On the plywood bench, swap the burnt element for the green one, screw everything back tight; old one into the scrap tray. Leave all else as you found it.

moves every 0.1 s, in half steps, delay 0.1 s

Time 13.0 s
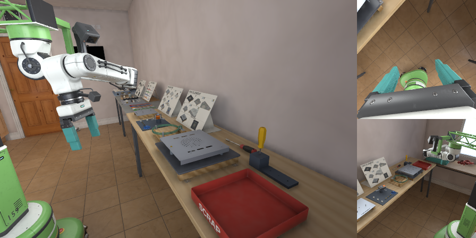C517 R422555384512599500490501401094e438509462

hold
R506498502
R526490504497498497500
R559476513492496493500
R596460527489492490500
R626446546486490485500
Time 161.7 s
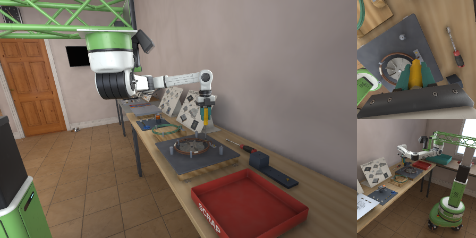C517 R534574488500600498600500500026e452521499

R500500500500620500500
R500500500500610500500
R500506500500564500500
R500510500500508500500
R498506499500448500500
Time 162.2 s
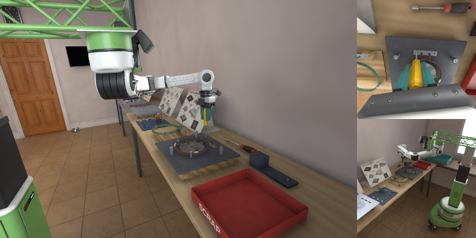C517 R534574488498600499560500420026e454522499

R498502499500404500500
R498502499500382500500
R498502499500378500500
R501502498500378500500e499514497
R501502498500376500500
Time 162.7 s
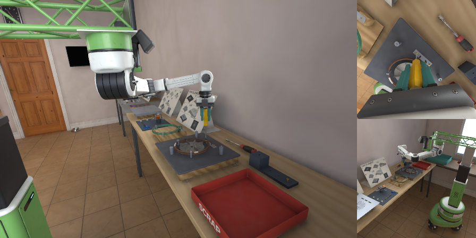C517 R534575488500600498599500487026e453527498

R501502498498376499500
R500502500498378499500e495520496
R500502500498378499500
R501502498500378500500
R501502498500378500500e502522494
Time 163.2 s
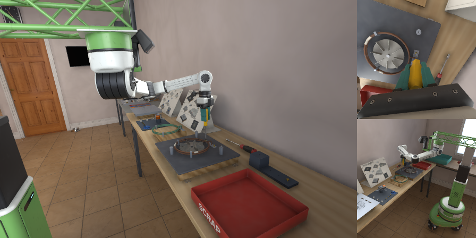C517 R534575488502600499555500583026e452531498

R500502500498378499500
R500502500498376499500
R501502498500376500500e506522494
R499502497500378500500
R498502499499378497500
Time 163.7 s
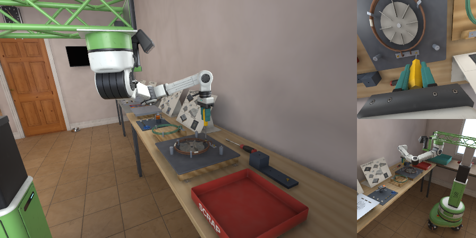C517 R534575488501600502440499580026e454538495

R500502500498378499500e508528490
R500502500498378499500
R500504500498378499500
R500502500500378500500e511530487
R501502498500376500500e509520490
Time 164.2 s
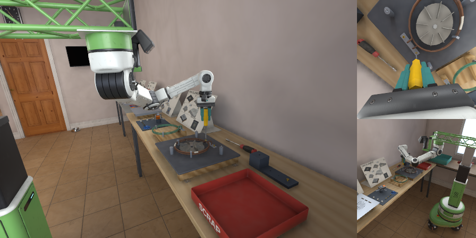C517 R534575488500600502400500493026e457544493

R501502498500384500500e504510495
R500502500501428498500
R500502500501472498500
hold
hold
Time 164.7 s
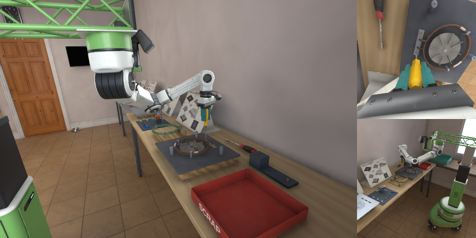C517 R534575488498600502433500426026e458546492

hold
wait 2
R500498500500508500500e496488507
R500494500500514500500e494478511
R500490500498510499500e494476511
R500486500e495476509
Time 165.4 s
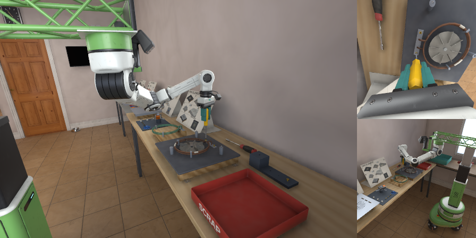C517 R534574488498600502429500430026e458544493

R500484500500502500500e497474510
R501474498e501468511
R504450493500506500500e500438519
R514430483500516500500e512402523
R538446462500538500500e535402514
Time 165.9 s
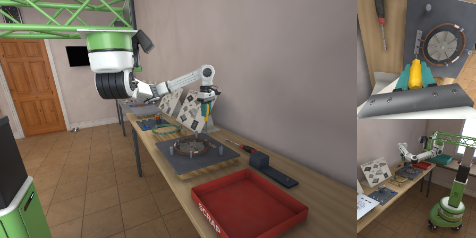C517 R535565487499600502426500433026e457534496

R562478440498562499500e559440498
R574496428498574499500e576476485
R575498426498576499500e581488478
R576498424498576499500e585482473
R575498426500576500500e581474470
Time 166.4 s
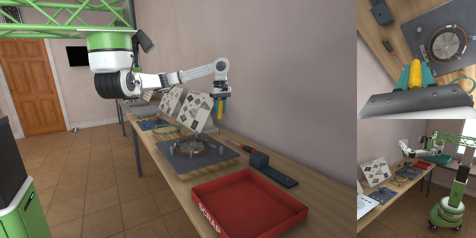C517 R552561471499600501401499486026e473519495

R575496426501578498500e581480464
R573496425501578498500e579486458
R576500424499576497500e578488454
R575498426501576498500e581486446
R575496426501578498500e578490441
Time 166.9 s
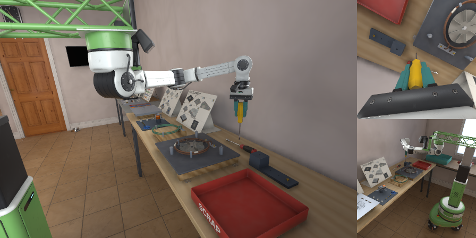C517 R574560449501600501420500560026e500514482

R572498427501576498500e570488441
R560512440501562498500
R545520454501546498500
R525526475500526500500
R509524492500510500500
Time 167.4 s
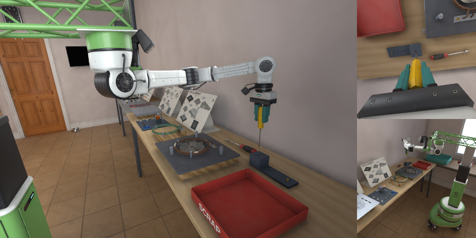C517 R589564435501600501459500591026e514514469

R500516500
R498508499
R500504500
hold
hold
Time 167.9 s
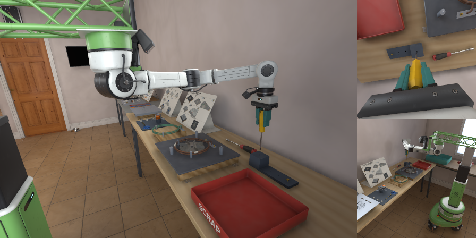C517 R589567435502600500460500592026e514516469

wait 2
R500516500
R499532502
R499536502
R499530502
R500524500
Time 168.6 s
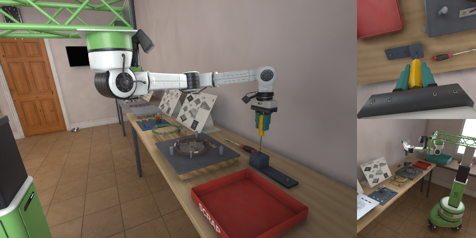C517 R589573435502600500460500592026e513520469

R498522499
R498512499
R500504500
hold
hold
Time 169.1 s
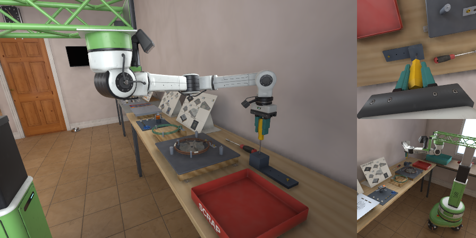C517 R589576435502600500460500592026e513521469

R500500500e499494502
R501496503
R501502503
R500508500
hold
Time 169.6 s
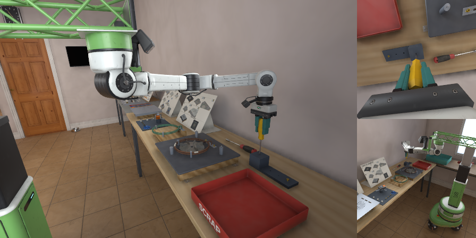C517 R589576435502600501460500592026e513520469

hold
R498500499
R498496499
R498500499
R498508499
hold
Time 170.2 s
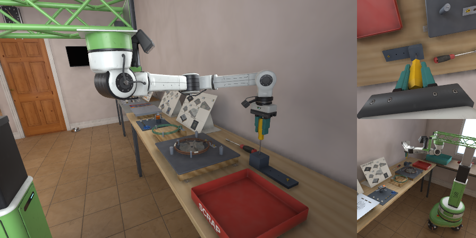C517 R589576435502600500460500592026e513521469

R500502500
hold
hold
R500522500
R500544500
R500546500
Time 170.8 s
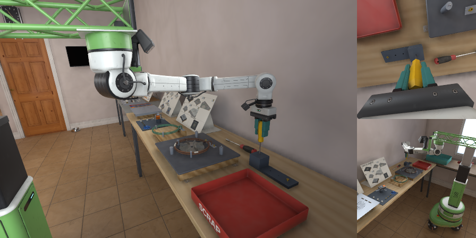C517 R589582435502600501460500592026e513524469

R498530499500500500517
R500514500
R500506500
hold
hold
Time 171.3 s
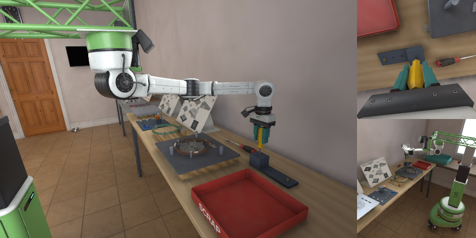C517 R589586435502600501460500592038e512526469

hold
hold
hold
hold
R459496484e480498523
R419494478500500500471e455500546
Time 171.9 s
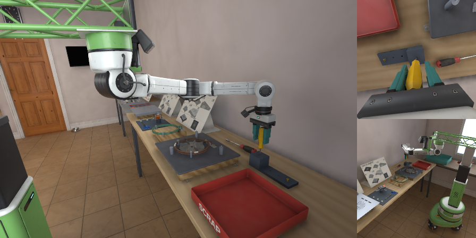C517 R588586435502600501460500592043e512527469

R410496506
R421502542
R428508571
R432510585e419506554
R434510592e416500550
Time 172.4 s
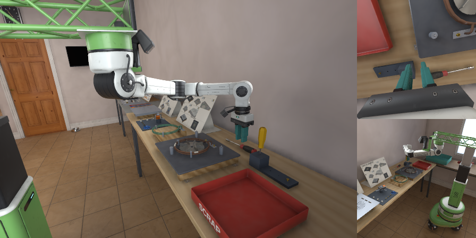C517 R567587443502600501460500592020e496528482

R435508590e416500544
R435508590499500502500e416502538
R435508590e416504531
R435510590e415502527
R435510590501500503500e419500522
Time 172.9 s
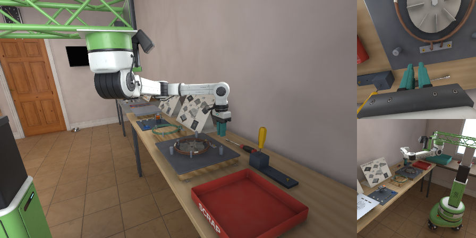C517 R549589467501600500460501592014e473529494

R435510588e423500517
R439514583499500502500e429500512
R457530560
R476546534
R491554514
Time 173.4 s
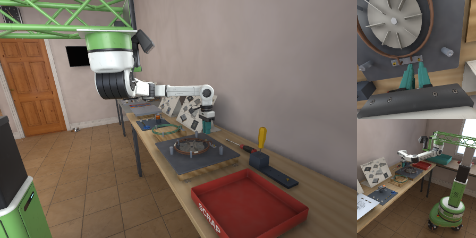C517 R535595487500600500460500592014e453530498

R497548503
R501534498
R501516498
R500504500
R500502500
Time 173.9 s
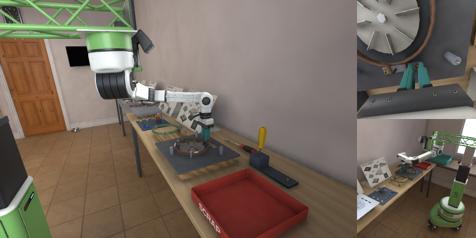C517 R534604488500600500460500592014e452536496

hold
hold
hold
R501504498
R501510498500500500485
R500508500
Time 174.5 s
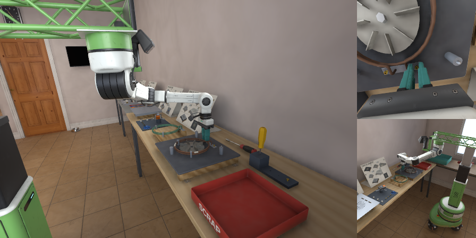C517 R534605488500600500460500592014e452536496

hold
hold
hold
hold
hold
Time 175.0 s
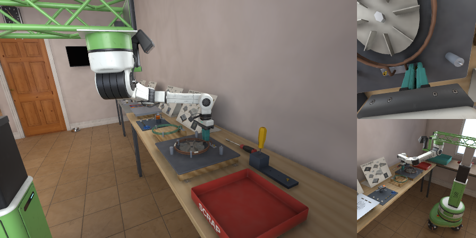C517 R534606488500600500460500592008e452537496

hold
R500486500
R501470498
R502444494e503466509
R504428487e507456511
R518440459
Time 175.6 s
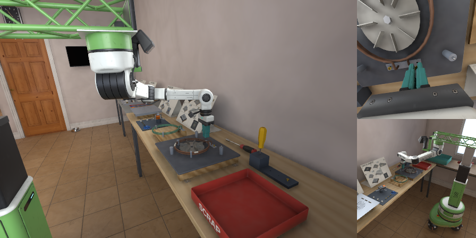C517 R535597487500600500460500592008e452533497

R532468428
R540488410
R543494407e568502486
R544496403e573500482
R544496403e575502478
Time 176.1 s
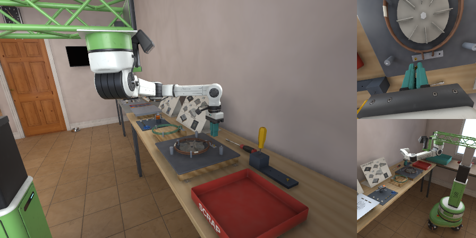C517 R545591464500600500460500592008e468530495

R544496403e576506472
R544496403e578508467
R543496402e580506461
R543496402e579502458
R544496403e578498454
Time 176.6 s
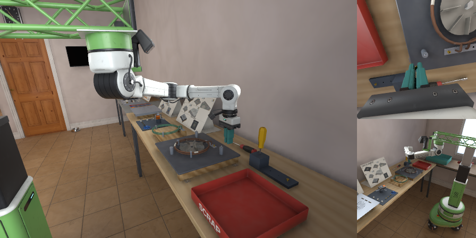C517 R557590438500600500460500592008e490531486

R544496403
R546496406
R546498410
R550502426e564498441
R554508444502500501500e557494443
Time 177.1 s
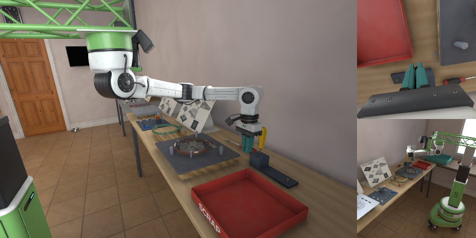C517 R570590415500600500460500592008e509531470

R562516472e546494450
R569522495503500499500
R577528523504500499500
R580534539506500502500
R569542541
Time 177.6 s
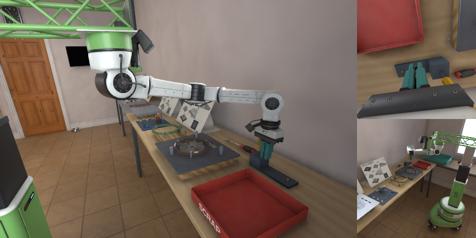C517 R587595414498600503460497592008e518531460

R550546533503500499500
R527540521
R508530509
R499518502
R500510500
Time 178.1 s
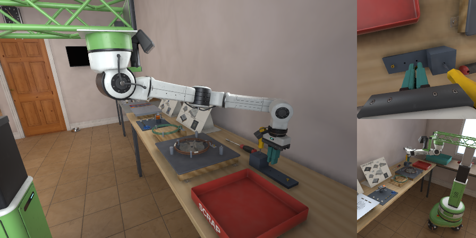C517 R595605420498600504460495591008e523534452

hold
R500502500
hold
R498500499502500501500
hold
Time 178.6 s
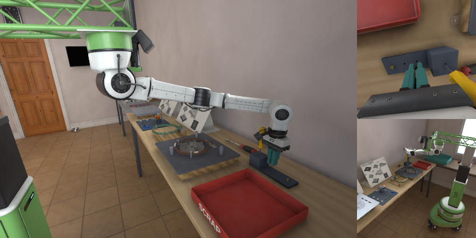C517 R596606420498600504460495591008e523535451

R500500500
hold
hold
R499520502
R498538506e497514495
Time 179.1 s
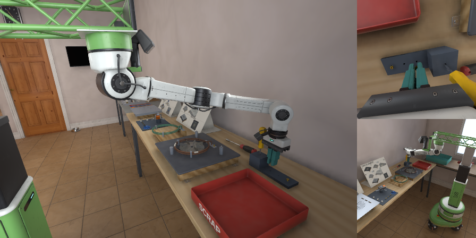C517 R596607420498600505460494591008e523535451

R499538504e497512495
R499524502
R500518500
R499512502
R499506502
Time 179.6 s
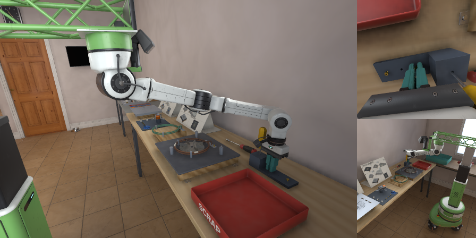C517 R595615420498600505460494591008e522538449

hold
hold
R498500499500500500510
R498500499500500500508
hold
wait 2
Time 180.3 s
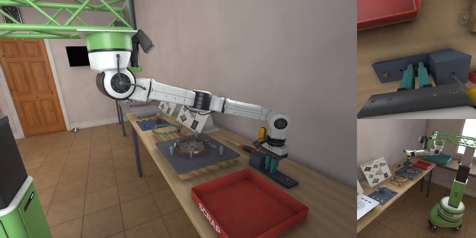C517 R595615420498600505460494591017e522539449

hold
hold
hold
hold
hold
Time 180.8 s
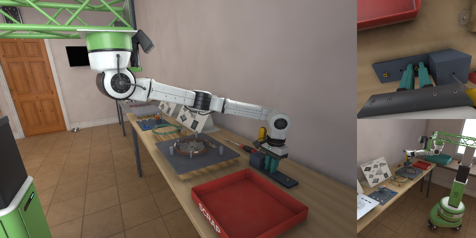C517 R595615420498600505460494591016e522539449

R500492500
R501466498
R496436494
R475426481
R451432469e484470541
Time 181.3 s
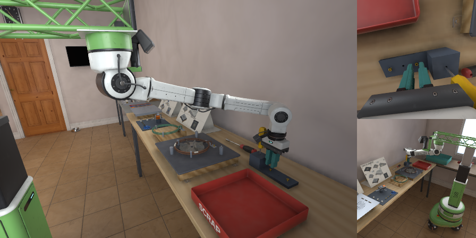C517 R594606420498600505460494591016e522536451

R433442461
R426448461499498502500
R427456474500490500500
R430464494498480499500
R436474521498470499500e461498548
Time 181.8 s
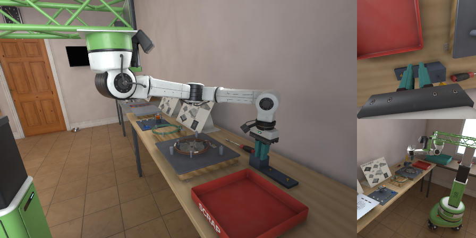C517 R577592411499600505455495589016e517531462

R441484544498460499500e450500555
R447494567498450499500e438508560
R452500583498442499500e427514562
R455502593499440497500e424514557
R454504594499438497500e419516554
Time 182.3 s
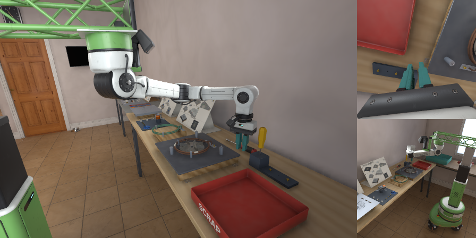C517 R562590427499600503422497562016e502532477

R454506594498438499500e419514547
R456504595498438499500
R456504595499438497500
R454504594499438497500
R457506593498440499500e422510525
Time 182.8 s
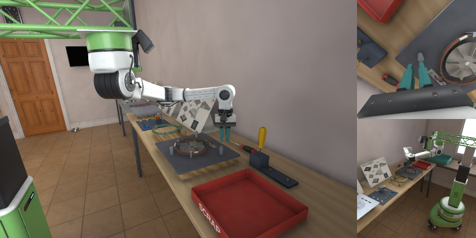C517 R549591455500600501400500503016e475538491

R461510586498444499500e433508518
R472528560500462500500
R484546530500480500500
R494552511
R499548504
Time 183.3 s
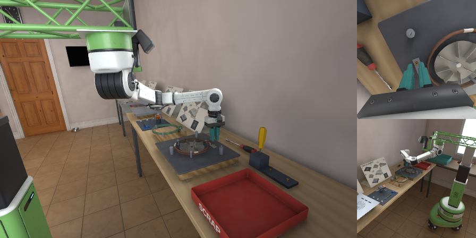C517 R542600469500600500404500473016e463543492

R500532500
R501516498500500500500
hold
hold
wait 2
R500500500
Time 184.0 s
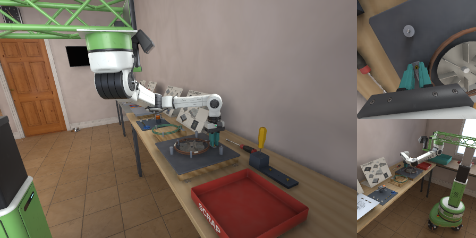C517 R543604469500600500404500473016e463546491

hold
hold
R498506499
R498512499500500500484
hold
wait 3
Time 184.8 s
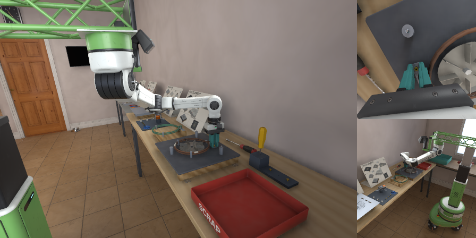C517 R542606469500600500404500473013e463547491

hold
hold
hold
R500486500e503486505
R500468500
R501442496
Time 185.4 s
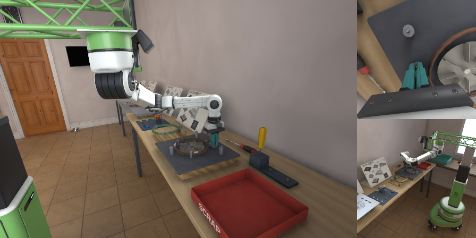C517 R543604469500600500404500473008e463546491

R507426485
R521442456
R533468426e561486488
R541488408e575492478
R544492403e579496471
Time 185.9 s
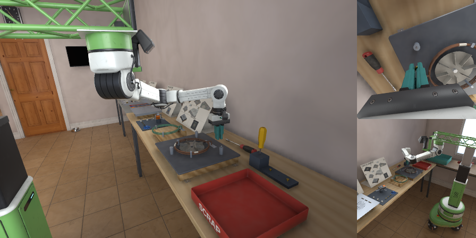C517 R548591458500600500404500473008e470540491

R547496402
R545496401
R545494401
R545494401e580496448
R546496404e579492444
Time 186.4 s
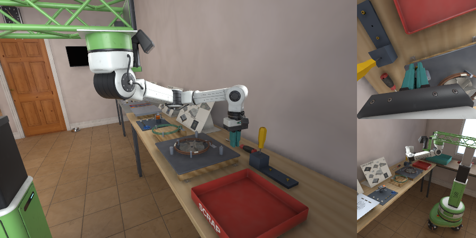C517 R561590429500600500404500473008e496540478

R548498406e574492440
R552502418
R560506433
R569514455
R578520473
